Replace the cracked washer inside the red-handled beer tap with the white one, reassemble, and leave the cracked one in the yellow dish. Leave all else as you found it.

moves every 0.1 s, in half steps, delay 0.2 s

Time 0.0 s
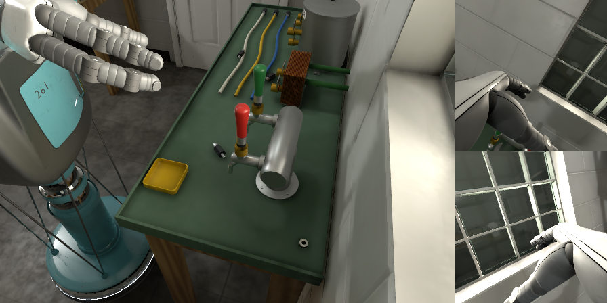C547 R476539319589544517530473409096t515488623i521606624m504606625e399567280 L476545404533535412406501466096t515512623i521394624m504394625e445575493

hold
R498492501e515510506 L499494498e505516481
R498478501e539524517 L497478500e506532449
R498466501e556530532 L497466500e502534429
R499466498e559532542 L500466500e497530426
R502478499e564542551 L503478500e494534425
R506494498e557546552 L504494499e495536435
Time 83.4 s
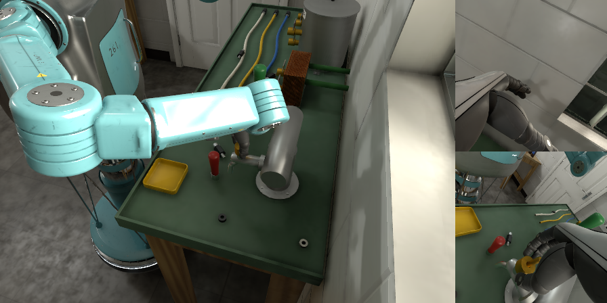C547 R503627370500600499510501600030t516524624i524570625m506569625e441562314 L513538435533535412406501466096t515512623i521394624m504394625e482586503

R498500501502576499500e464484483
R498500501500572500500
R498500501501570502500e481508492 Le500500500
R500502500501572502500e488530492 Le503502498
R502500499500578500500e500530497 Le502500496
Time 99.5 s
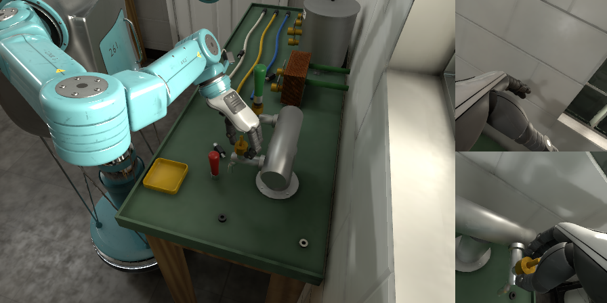C547 R503626370500600501554501416032t514523625i524570625m506571625e458563327 L513538435533535412406501465096t515512623i521394624m504394625e482586503

R500498500498616501500e548446579
R503496500498590501500e528466554
R500498500500556500500e515482532
R500498500500526500500
R500500500500508500500
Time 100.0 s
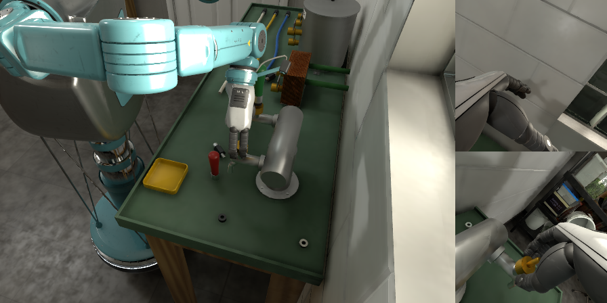C547 R503626370500600500467500406032t514523625i524570625m506571625e469553344 L513538435533535412406501465096t515512623i521394624m504394625e482586503

hold
hold
Rt501504499i500498500m500498500
R499500498500498500500t501507499i500495500m500493500
R499500498500496500500m500496500
R500500500500494500500t500501500i500495500m500495500
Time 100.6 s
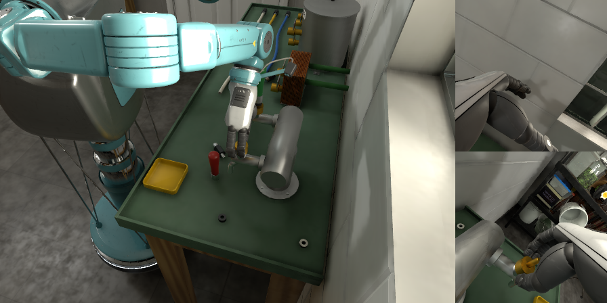C547 R503626370500600500466500406027t515526624i524568625m506568625e469553344 L513538435533535412406501465096t515512623i521394624m504394625e482586503

R500500500500486500500i500499500m501500500
R500500500500470500500t500507499i499496499m500497499
R500500500500436500500t501514497i499494498m500495498e483484478
R502500499500402500500t501515496i499493498m500494498
R502500499500384500500t501512496i499495498m500495498e457476450
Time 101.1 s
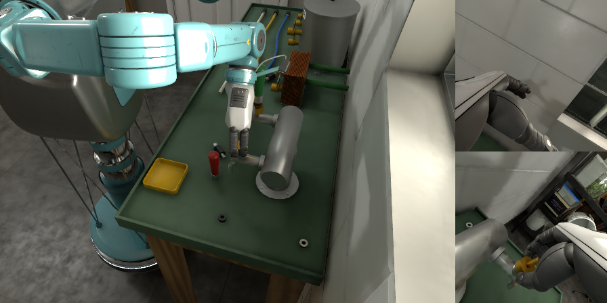C547 R503626370500600500492500400022t515528624i524565625m506565625e467551342 L513538435533535412406501465096t515512623i521394624m504394625e482586503

R500500500500382500500t501513496i499494498m500495498
R500500500500382500500t501515496i499493498m500494498e427516412
R500500500501382502500e412546402
R500500500500382500500
R500500500502384499500
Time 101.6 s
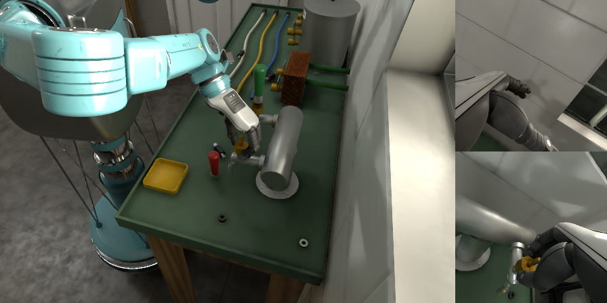C547 R503626370499600500585501447021t516528624i524565625m506565625e451553322 L513538435533535412406501466096t515512623i521394624m504394625e482586503

R500500500502394499500
R500500500500406500500
R500500500500416500500e467498488
R500500500500424500500
R501500502500430500500e496512495
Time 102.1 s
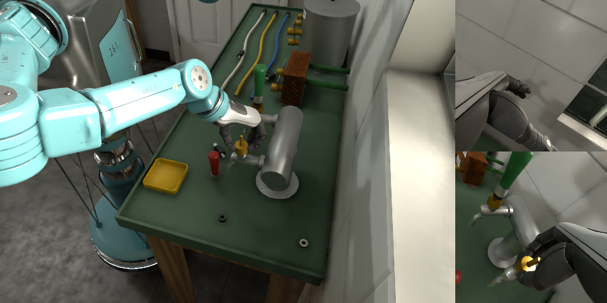C547 R503626370499600500593501537021t516529624i524565625m506565625e432557311 L513538435533535412406501465096t515512623i521394624m504394625e482586503

R501500502500432500500
R500500500500428500500
R500500500500424500500
R500500500502422499500
R500500500500412500500
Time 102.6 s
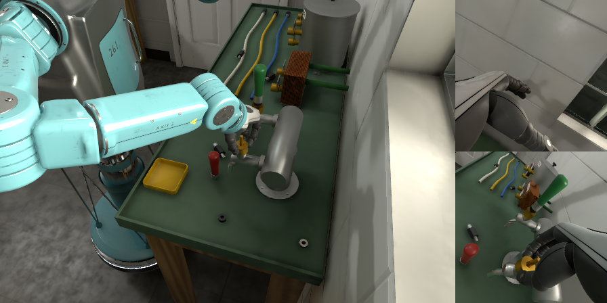C547 R503626370500600499551501586021t516528624i524565625m506565625e435560311 L513538435533535412406501465096t515512623i521394624m504394625e482586503

R501500502500394500500
R500500503500384500500e585506555
R498500501500382500500t499514496m500493497
R498500501499380498500e581498573
R498498501499380498500
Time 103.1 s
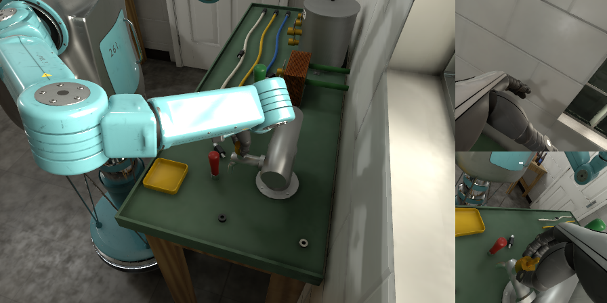C547 R503626370500600501449499586021t516529624i524565625m506565625e454564323 L513538435533535412406501465096t515512623i521394624m504394625e482586503

R500498500497380500500
R500498500497380500500e553494570
R500496500497402500500
R500494500497434500500
R500496500497464500500
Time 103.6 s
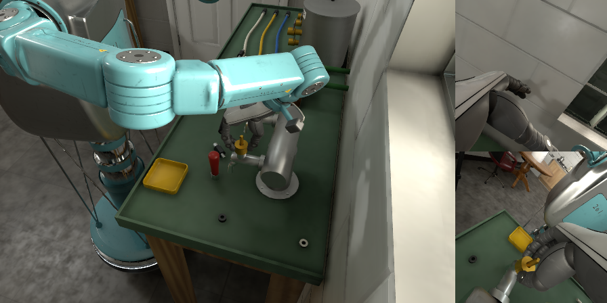C547 R503625370499600501400499504021t515528624i524565625m507565625e468563341 L513538435533535412406501465096t515512623i521394624m504394625e482586503

R500498500499486498500
hold
hold
R502488499
R500472500
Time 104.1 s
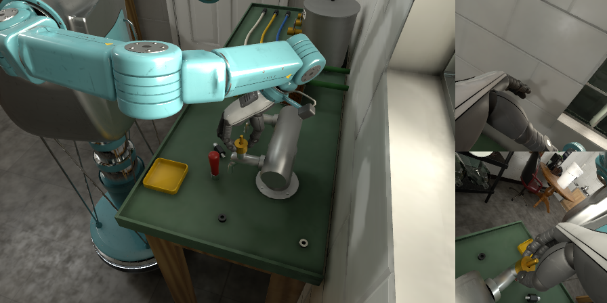C547 R503625370500600501400500493021t515528624i524565625m507565625e469563342 L513538435533535412406501465096t515512623i521394624m504394625e482586503

R499456498e496474498
R499442498499502498500e492466496
R490428497498508491500e481450482
R478424495498518481500e460436463
R456448486499532470500e433452428
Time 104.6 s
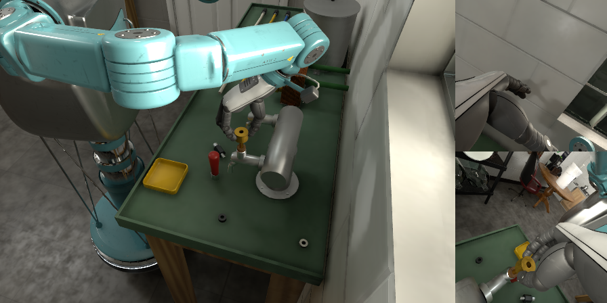C547 R503612370503600500400503496021t515528624i524565625m507565625e467555340 L513538435533535412406501465096t515512623i521394624m504394625e482586503

R435482480502546460500e402478399
R423520477505556455500e384516390
R424546479510560454500t501515495
R432564482516560459500
R440572486519560467500
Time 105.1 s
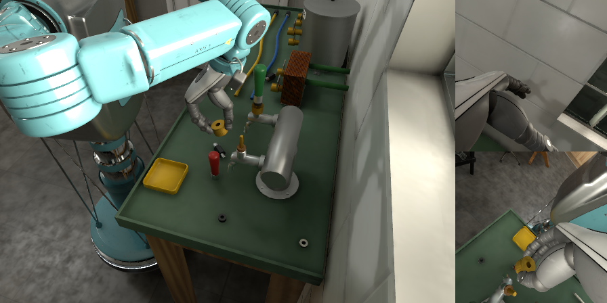C547 R486612365541591492419540543021t515529624i524565625m507565625e441552316 L513538435533535412406501466096t515512623i521394624m504394625e482586503

R447580488525562480500
R456586489528562490500
R466590489530560496500
R473590491531560501500
R479588493532560515500
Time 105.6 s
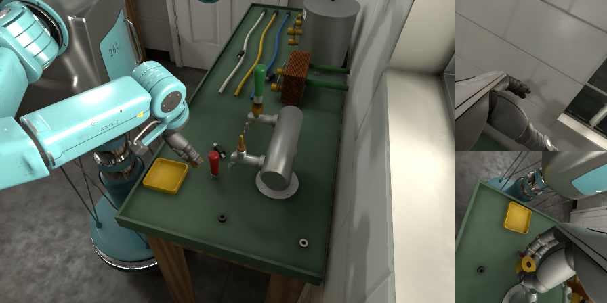C547 R475632361548587487458535584021t515529624i524565625m507565625e412569305 L513538435533535412406501466096t515512623i521394624m504394625e482586503

R487586493534560529500
R494584492533560538500
R498582494530558540500t502515496
R499576496521550537500
R500570497514540530500
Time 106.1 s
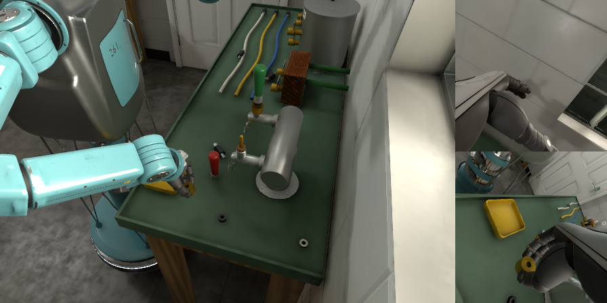C547 R471658360513599496512502599021t515529624i524565625m507565625e412572305 L513538435533535412406501465096t515512623i521394624m504394625e482586503

R502558499508526519500
R500546500505514509500
R500532500
R500522500500502500500
hold
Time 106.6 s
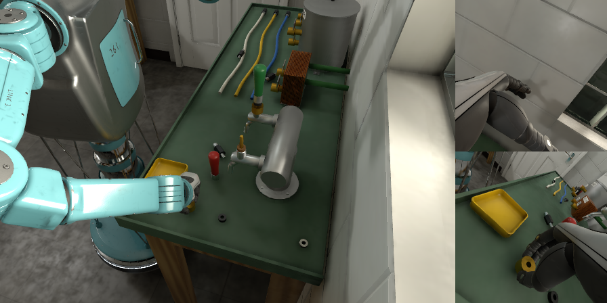C547 R470670360500600500529500596021t515529624i524565625m507565625e421575306 L513538435533535412406501465096t515512623i521394624m504394625e482586503

R500502500
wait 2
Rt501508498i499497499m500497499
Rt499500500i500499500m500499500
Rt500499500i500501500m500501500
Rt500499500i500502500m500502500
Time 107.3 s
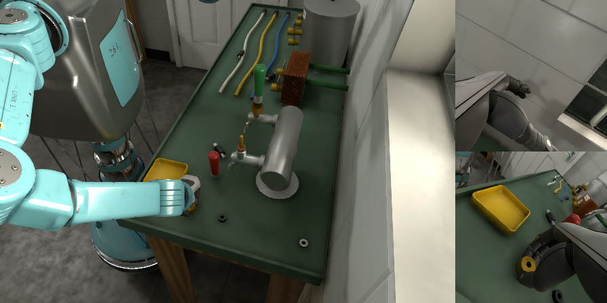C547 R470671360500600500530500595023t515527624i524566625m507565625e422576307 L513538435533535412406501465096t515512623i521394624m504394625e482586503

Rt500499500i500503500m500503500
Rt500498500i500503500m500503500
Rt500494500i500505500m500505500
Rt500495500
Rm500503500
Ri500502500
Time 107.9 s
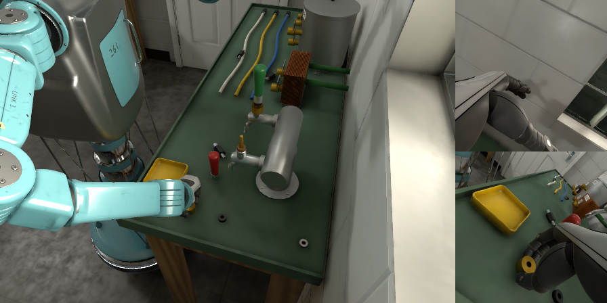C547 R470672360500600500530500595032t515523624i524571625m507570625e422576307 L513538435533535412406501465096t515512623i521394624m504394625e482586503

Rm500501500
hold
R500492500
R500482500
R500468500499498498500
R500452500499494496500
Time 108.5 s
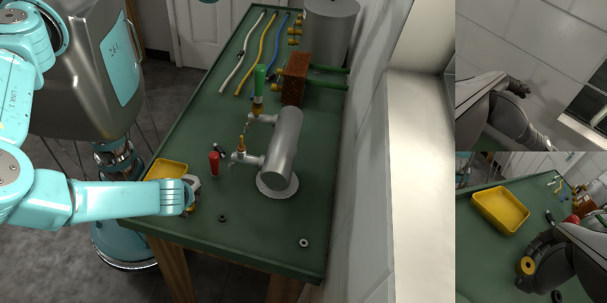C547 R470670360500600500530500595037t515521624i524573625m507573625e421575306 L513538435533535412406501465096t515512623i521394624m504394625e482586503

R501438502494478487500
R501430504487456474500
R502426506480440465500
R505426506473434460500
R512424508469434461500
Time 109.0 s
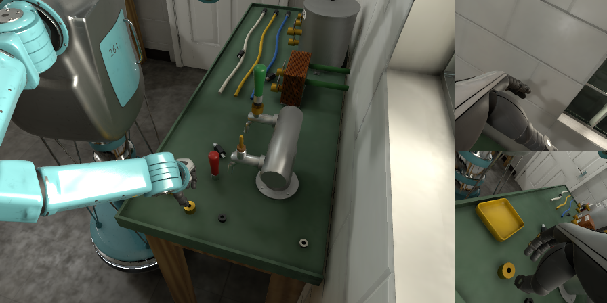C547 R471653360519598494501506600037t515521624i524573625m507573625e412572305 L513538435533535412406501466096t515512623i521394624m504394625e482586503

R519422508465436466500
R529418510467438478500
R538412513471442492500
R548408515477448506500
R556408516484456515500
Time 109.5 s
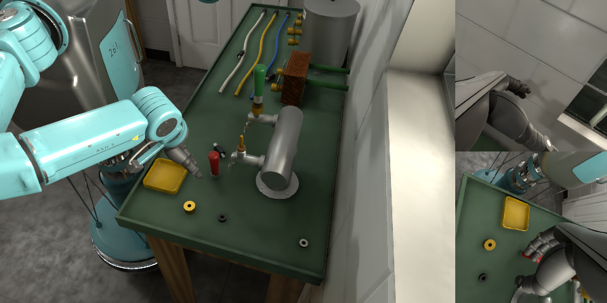C547 R478630362549586489451538578037t515521624i524573625m507573625e417568305 L513538435533535412406501465096t515512623i521394624m504394625e482586503

R565414517492466529500e616448543
R573424518500474546500
R575440520504482553500
R573468521506488549500
R559504517504492537500
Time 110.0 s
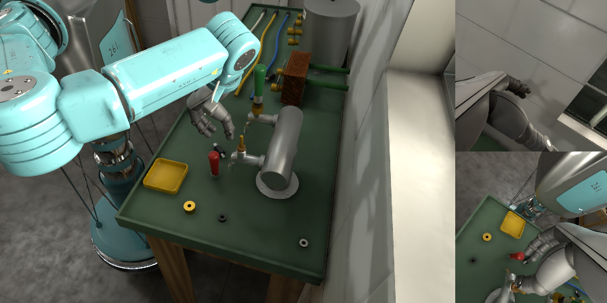C547 R497608368518598498418516556037t515521624i524573625m507573625e448557320 L513538435533535412406501465096t515512623i521394624m504394625e482586503

R536548510503496526500
R518572503500498516500e535534534
R507574499499500506500e518528516
R502560499
R499544498
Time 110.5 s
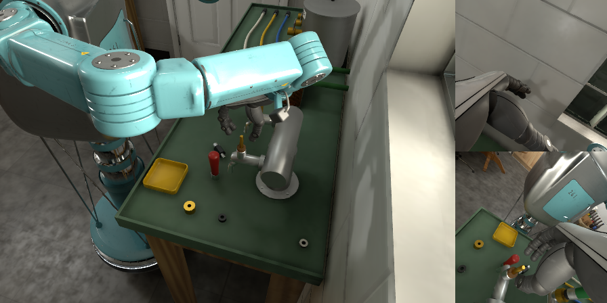C547 R504622371500600500415500553037t515521624i524573625m507573625e463563333 L513538435533535412406501465096t515512623i521394624m504394625e482586503

R499528498
R500512500500500500500
hold
R500500500
hold
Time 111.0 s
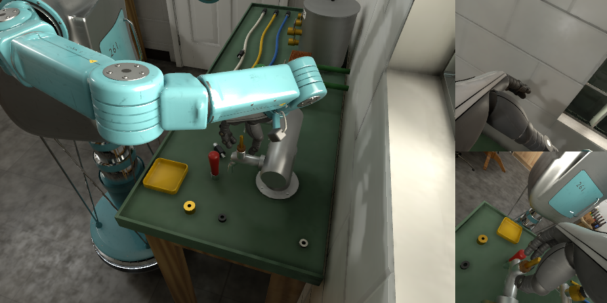C547 R503626370500600500415500553037t515521624i524573625m507573625e464566334 L513538435533535412406501465096t515512623i521394624m504394625e482586503

Rt500504500i500495500m500496500
Rt500510500i500490500m500490500
Rt500511500i500488500m500489500
Rt500510500i500492500m500490500
Rt500502500i499498500m500499500
Rt501506498i499497499m500498499
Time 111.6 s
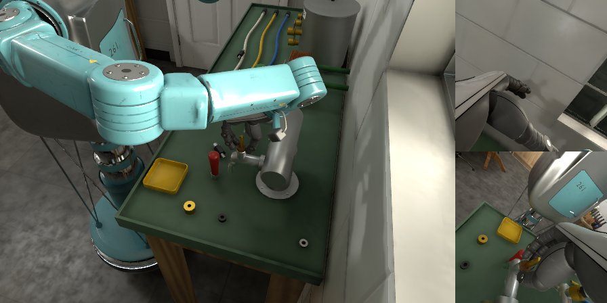C547 R503627370500600500415500553015t515531624i524562625m507562625e464566333 L513538435533535412406501465096t515512623i521394624m504394625e482586503

Rt501510497i499495498m499496498
Rt501508498i499496499m499496499
R500494500i499496499
R498482501t500508498i499495499m500497499
R498466501
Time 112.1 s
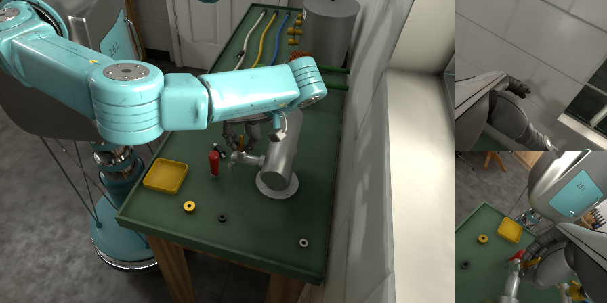C547 R503626370500600500415500553012t515533624i523561625m506560625e464566333 L513538435533535412406501465096t515512623i521394624m504394625e482586503

R500448500t501509498m500497499
R494434502500502500500i500495499
R484424505500504497500t501510497m500496499e483460485
R463436511499510493500i499494498
R434466519500520487500
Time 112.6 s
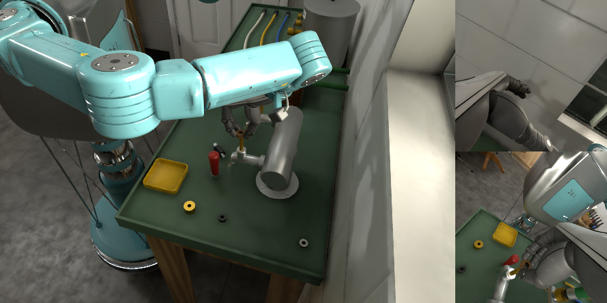C547 R501610371502600500416502555010t515534624i524560626m506559625e461559331 L513538435533535412406501466096t515512623i521394624m504394625e482586503

R407502525502528483500
R396534529503532482500e409514427
R397556531505534483500e406522437
R401572530508534491500e413532449
R409584527509534498500
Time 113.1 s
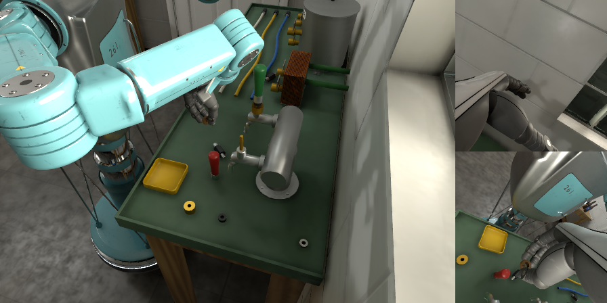C547 R479614377516599499433512573010t515534624i524560625m506559625e440559314 L513538435533535412406501466096t515512623i521394624m504394625e482586503

R417592525510534503500
R428598522509534505500
R438602519507534512500
R451606516505532519500
R464610513502532522500
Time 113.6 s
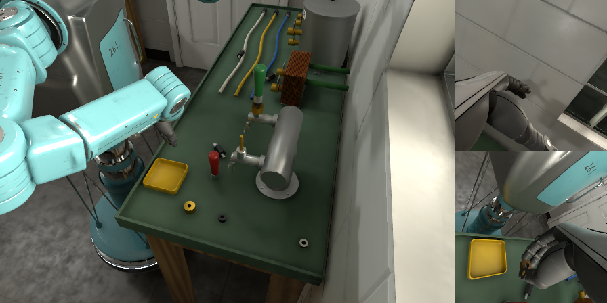C547 R458639384513599500459505591010t515534624i524560625m506560625e426570307 L513538435533535412406501466096t515512623i521394624m504394625e482586503

R476600509501526517500e526528510
R487578503500516510500e527520512
R496550501
R498524501500502503500
hold
